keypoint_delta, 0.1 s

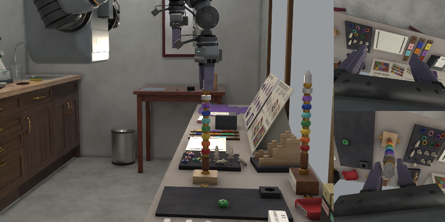R 122 133 1348, 0 100 0, -24 0 97, 33. L 40 8 1782, 0 100 0, 9 0 100, 94. Base. Camera 1242, 0 15 99, 100 0 0

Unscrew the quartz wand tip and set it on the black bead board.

R500500500492500532508500468 L500500500 B500500500
